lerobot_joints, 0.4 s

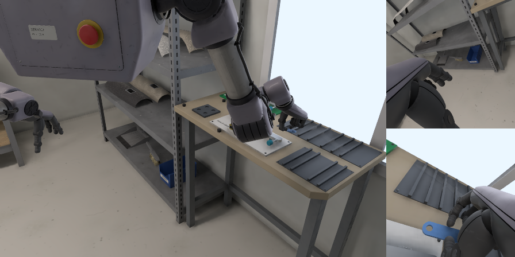R joints 8 22 76 -10 -65 64, 484 -519 52, 2 2 -100, 50 -87 -1, 9, tips 15 28 109, 22 58 111, 5 45 63, -12 43 56, -28 40 51. L joints -59 14 139 -2 -44 15, 180 300 116, 0 0 -100, -100 0 0, 96, tips 15 12 123, 26 -105 124, 5 -106 125, -16 -106 122, -40 -102 103. Torso joints 629. Base. Camera -571 -305 628, 86 14 -49, 16 -99 0
{"right_j1.pos": 7.9, "right_j2.pos": 21.6, "right_j3.pos": 76.2, "right_j4.pos": -10.1, "right_j5.pos": -64.6, "right_j6.pos": 64.2, "right_grip.pos": 9, "right_thumb_x.pos": 14.8, "right_thumb_y.pos": 28.0, "right_thumb_z.pos": 108.6, "right_index_x.pos": 21.9, "right_index_y.pos": 58.5, "right_index_z.pos": 110.5, "right_middle_x.pos": 5.0, "right_middle_y.pos": 45.5, "right_middle_z.pos": 63.3, "right_ring_x.pos": -11.7, "right_ring_y.pos": 42.7, "right_ring_z.pos": 56.3, "right_little_x.pos": -27.8, "right_little_y.pos": 40.3, "right_little_z.pos": 51.0, "left_j1.pos": -59.2, "left_j2.pos": 13.8, "left_j3.pos": 139.5, "left_j4.pos": -2.4, "left_j5.pos": -43.7, "left_j6.pos": 15.4, "left_grip.pos": 100, "left_thumb_x.pos": 15.0, "left_thumb_y.pos": 12.0, "left_thumb_z.pos": 123.1, "left_index_x.pos": 25.9, "left_index_y.pos": -105.4, "left_index_z.pos": 124.4, "left_middle_x.pos": 5.0, "left_middle_y.pos": -106.2, "left_middle_z.pos": 125.3, "left_ring_x.pos": -16.1, "left_ring_y.pos": -106.3, "left_ring_z.pos": 121.7, "left_little_x.pos": -39.7, "left_little_y.pos": -102.0, "left_little_z.pos": 103.2, "t1.pos": 628.7, "forward.pos": 0.0, "left.pos": 0.0, "turn_left.pos": 0.0}

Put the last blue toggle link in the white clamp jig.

{"right_j1.pos": 16.3, "right_j2.pos": 8.6, "right_j3.pos": 69.6, "right_j4.pos": -23.5, "right_j5.pos": -66.4, "right_j6.pos": 66.2, "right_grip.pos": 0, "right_thumb_x.pos": 17.3, "right_thumb_y.pos": 39.9, "right_thumb_z.pos": 103.6, "right_index_x.pos": 21.0, "right_index_y.pos": 48.0, "right_index_z.pos": 104.7, "right_middle_x.pos": 5.0, "right_middle_y.pos": 45.1, "right_middle_z.pos": 63.7, "right_ring_x.pos": -11.5, "right_ring_y.pos": 41.9, "right_ring_z.pos": 56.9, "right_little_x.pos": -27.4, "right_little_y.pos": 39.6, "right_little_z.pos": 51.6, "left_j1.pos": -59.2, "left_j2.pos": 13.8, "left_j3.pos": 139.5, "left_j4.pos": -2.2, "left_j5.pos": -43.6, "left_j6.pos": 15.4, "left_grip.pos": 100, "left_thumb_x.pos": 15.0, "left_thumb_y.pos": 12.0, "left_thumb_z.pos": 123.1, "left_index_x.pos": 25.9, "left_index_y.pos": -105.4, "left_index_z.pos": 124.4, "left_middle_x.pos": 5.0, "left_middle_y.pos": -106.2, "left_middle_z.pos": 125.3, "left_ring_x.pos": -16.1, "left_ring_y.pos": -106.3, "left_ring_z.pos": 121.7, "left_little_x.pos": -39.7, "left_little_y.pos": -102.0, "left_little_z.pos": 103.2, "t1.pos": 628.8, "forward.pos": 0.0, "left.pos": 0.1, "turn_left.pos": 0.0}
